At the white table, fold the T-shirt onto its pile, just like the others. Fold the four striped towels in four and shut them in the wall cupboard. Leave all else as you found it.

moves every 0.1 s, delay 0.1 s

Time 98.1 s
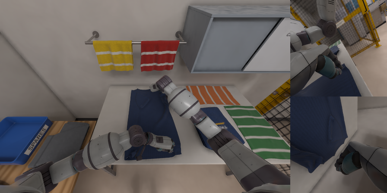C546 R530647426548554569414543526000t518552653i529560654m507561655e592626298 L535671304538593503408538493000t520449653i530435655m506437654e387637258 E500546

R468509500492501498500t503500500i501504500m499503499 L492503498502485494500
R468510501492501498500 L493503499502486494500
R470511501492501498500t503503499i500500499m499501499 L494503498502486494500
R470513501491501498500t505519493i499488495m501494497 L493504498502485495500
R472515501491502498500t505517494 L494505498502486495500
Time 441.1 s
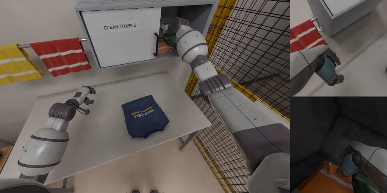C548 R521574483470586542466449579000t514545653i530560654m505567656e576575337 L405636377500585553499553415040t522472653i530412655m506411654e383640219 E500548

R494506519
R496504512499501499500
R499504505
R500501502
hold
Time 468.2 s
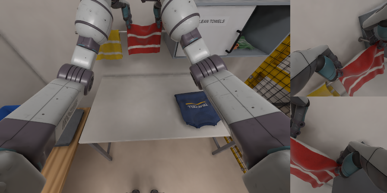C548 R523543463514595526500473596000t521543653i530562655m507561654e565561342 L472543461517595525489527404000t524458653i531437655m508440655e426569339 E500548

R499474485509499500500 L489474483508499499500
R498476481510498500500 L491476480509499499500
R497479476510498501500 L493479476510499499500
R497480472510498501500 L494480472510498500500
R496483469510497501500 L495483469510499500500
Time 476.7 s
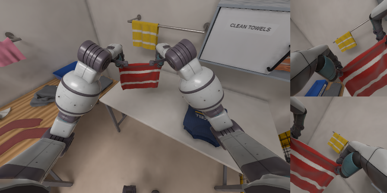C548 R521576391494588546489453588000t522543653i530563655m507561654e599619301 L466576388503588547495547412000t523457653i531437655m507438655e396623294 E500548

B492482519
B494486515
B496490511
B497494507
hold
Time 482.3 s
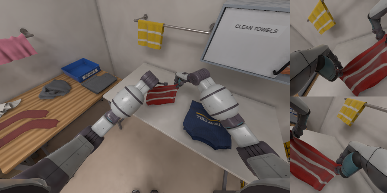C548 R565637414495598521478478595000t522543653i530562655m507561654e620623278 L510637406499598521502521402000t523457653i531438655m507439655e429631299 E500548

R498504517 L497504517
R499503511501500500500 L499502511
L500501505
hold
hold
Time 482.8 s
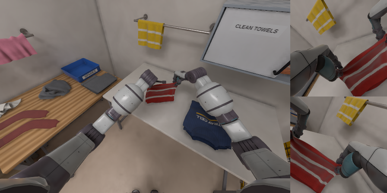C548 R564638419494597522478478595000t522543653i530562655m507561654e617622282 L510638412499597522502522403000t523457653i531438655m507439655e430630300 E500548

R500500500
hold
hold
L499499500
hold
hold
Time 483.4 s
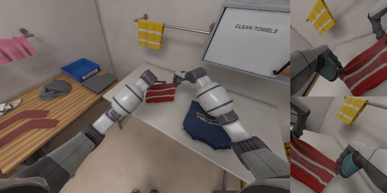C548 R564638419494597522478478595000t522543653i530562655m507561654e617623282 L510638412499597522502522403000t523457653i531438655m507439655e429630300 E500548

L499500500
hold
hold
R500502503 L499502503
R500505507501500500500 L499505507
R499510513 L498510513501500500500
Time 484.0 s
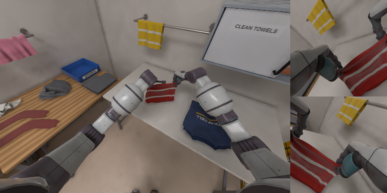C548 R564639420494597522478477595000t522543653i530562655m507561654e616623282 L509639413499597522502522403000t523457653i531438655m507439655e430630301 E500548

R498513518501500500500 L497514518
R498515521502500500500 L497516521502500500500
R498516521 L497516522
R498517520502500500500 L497517521502500500500e501496505
R498517520 L497517520502500500500
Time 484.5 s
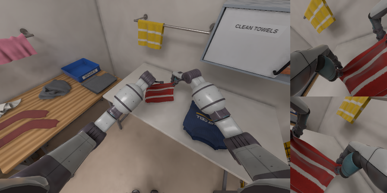C548 R563648431494597524478475594000t522543653i530562655m507561654e610623288 L508648424499597524502524403000t523457653i531437655m507439655e431628303 E500548

R498518520502500500500 L497518520502500500500
R498519520502500500500 L497519520502500500500
R498520519502500500500 L497520519502500500500
R498519519502500500500 L497520518
R498519518502500500500 L497520518502500499500
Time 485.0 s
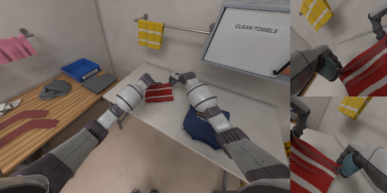C548 R561658441494596526479473594000t522543653i530562655m507561654e603623294 L507658434499596526502527404000t523457653i531437655m507439655e435627305 E500548

R498520518502500500500 L497520519
R499520518502500500500 L497520519502500500500
R498519519502500500500 L497519519503500500500
R499519519502500500500 L497520519503500500500
R498519519503500501500 L497520519
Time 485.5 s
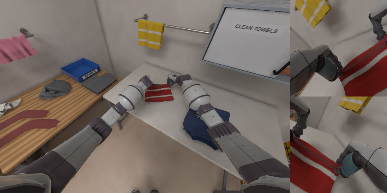C548 R560669451493596529478471593000t522543653i530562655m507561654e595622301 L505669444499596530502530405000t523457653i531437655m507439655e440625308 E500548

R499518518 L497518519502500500500e509491509
R499517517502500500500 L498517517502500500500
R499512513 L498513513502500500500
R500508508 L498509508
R500503504501500500500
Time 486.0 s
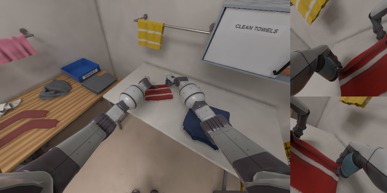C548 R559677459492595531479468592000t522543653i530562655m507561654e588618307 L504677452499595532502532405000t523457653i531437655m507439655e445621311 E500548

L500500501501500500500
L500500500
hold
Ri498477489 Lt503468487
Rt502522492i499488495m499499498 L499500501t501479492i498510495m499502497
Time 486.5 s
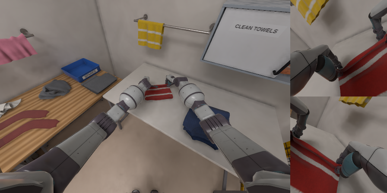C548 R559677460492595532479468592000t522543653i530563655m507561654e587618308 L504677453499595532502532405000t523457653i531437655m507439655e445621312 E500548

R501500501t500500498i500512501m498517501 L499499502t499500498i499489500m498483501
R500499502t499484500i499523500m499522500 Lt499516500i499475500m499476501
R500498503501500500500t500480501i499523500m500519500 L500499502t499519501i499476500m500481500
R499498503i499519499m500515500 L500499503i500482500m500485499
R499499503t500494500i500508499m500508500 L500498503501500500500t500506500i500494500m500493499
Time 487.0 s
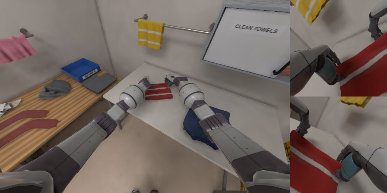C548 R559676461492594532479467592039t521527653i529588655m506586654e587617308 L504676454499595533502533405040t521473653i530411655m506414655e446620312 E500548

R499499503t500498500i500502499 L500498503t500501500i500499500
R500499503t500499500 L500499503i500501500
R500498503 L500498504
R499498503501500500500 L500498503
R499500503t500501500 L500499503501500500500
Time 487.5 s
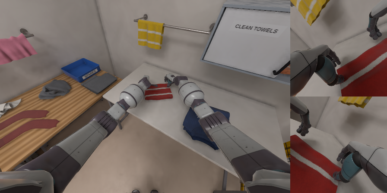C548 R559676462492594533479466592045t521525653i529590654m506590654e586616310 L504676456499594533502533406043t521474653i530410655m506410654e446619313 E500548

R499499503 L499499503
L499498502
R500499501
L500500500
hold
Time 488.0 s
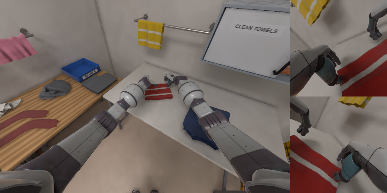C548 R559675463492594533479466592044t521526653i529590654m506590654e586616311 L504675456499594534502534406043t521474653i530410655m506410654e447619314 E500548

hold
hold
R500495500 L500495500
R500488499 L500488499
R500478498 L500478498
R501472495 L501472495500501500500
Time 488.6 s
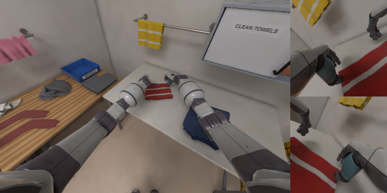C548 R559670463492594533479466592044t521526653i529590654m506590654e587616310 L504670456499594534502534406043t521474653i530410655m506410654e445619313 E500548

R502471490 L501471491500503500500
R503474485 L500474487500504500500e479501497
R504477479500501501500 L499477483500505500500e476503495
R507477475 L499477479500505500500e476505492
R508481469 L499481474499505499500e476508490
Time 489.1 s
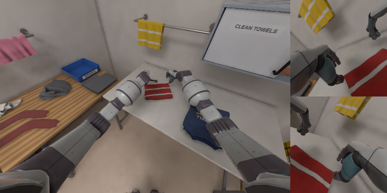C548 R561656454492594534480465592044t521526653i529590654m506590654e597620301 L504656448501594535495535406043t521474653i530410655m506410654e434621311 E500548

R508484467500500500500 L499484473499504500500
R507490473 L499489478499503500500
R504495483 L500495486499503500500
R502498492499500500500e508499494 L500498494
Re504498499
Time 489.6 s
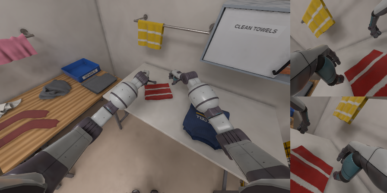C548 R564651442493594534480465592044t521526653i529590654m506590654e605624291 L504651438503594534490534407043t521474653i530410655m506410654e426624306 E500548

hold
hold
R494501499t500498500i500502500m500502500 L495500500500501500500t500502500i500498500m500498500
R486501497499501500500 L489501500499502500500
R473504494498503500500t500498500m500502500 L480504500498505501500t500502500i500498500
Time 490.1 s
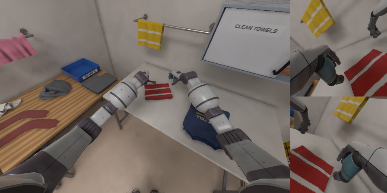C548 R560651441493594533481467592047t521525653i530592654m506592654e604624291 L501651438504594533488533406046t521475653i530409655m506408654e424624306 E500548

R463505493497504500500 L473505500497507501500m500499500
R457507491496504499500 L469506499497508501500
R456506490496504499500 L468506499496509501500e466487500
R456506490496504500500 L467506499496509501500e466484501
R457505491496504500500 L467505500496509501500
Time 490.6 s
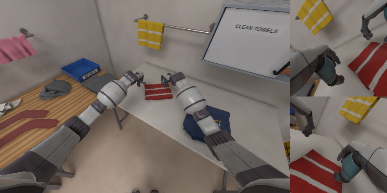C548 R540655436495596527488473595048t521524653i530592654m506592654e589631292 L486654438505596527474528407047t521476653i530408655m506408654e408618306 E500548

R456505491497504499500 L468506499496509501500
R456507490496504499500 L468507499496509501500
R456507490496503499500 L467507499496509501500
R456505491496503499500e480499509 L467505500496509501500
R456506490496504499500e494490516 L468506500496509501500
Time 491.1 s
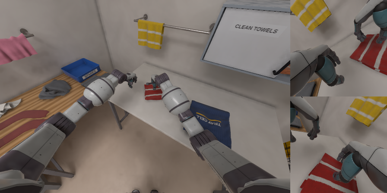C548 R514658430498598520495480598048t521524653i530592654m506592654e574634295 L467658437506598519456520412047t521476653i530408655m506408654e395610305 E500548

R458506490496504500500e494489517 L468507500496509501500
R458506491497504500500e480494511 L468506499496509501500
R456507490496504500500e469499507 L468505499496508501500
R456506490496504500500 L467506499496508501500
R456506490496504499500 L468507498496509501500
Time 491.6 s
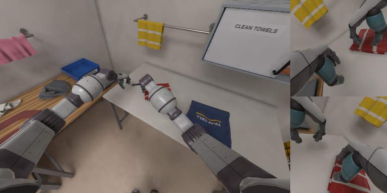C548 R493661425499599514502486599048t521524653i530592654m506592654e562631301 L451661436506599512444514418047t521476653i530408655m506408654e387603306 E500548

R456506490496503499500 L469506500496509502500
R457505491497503500500 L469505500496509502500
R459506491497504500500 L470506499496508501500
R461506491497504499500e474490509 L472506499496507501500
R470503493498502499500e489486514 L479503500498506501500
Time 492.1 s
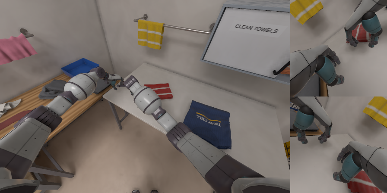C548 R470665419500600507509493599048t521524653i530592654m506592654e544629303 L435665435505600505431507428047t521476653i530408655m506408654e386600307 E500548

R483502497498501500500e499487514 L487502500499504501500
R493503498e501493508 L495503499
L499501500499500501500
hold
R500499500
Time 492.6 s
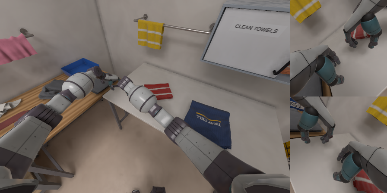C548 R465666419500600505510495599048t521524653i530592654m506592654e543625307 L431665435504600504429505430047t521476653i530408655m506408654e386599308 E500548

L500501499
hold
B500501499
B500503497
B501505493
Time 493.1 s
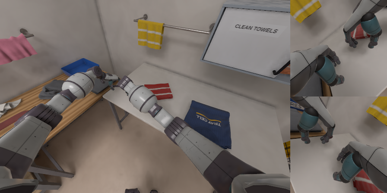C548 R465666419500600505510495599048t521524653i530592654m506592654e543625307 L431665435503600504429505430047t521476653i530408655m506408654e385599308 E500548

B502508490
B502511486
B502514483
B502517480
B503519477
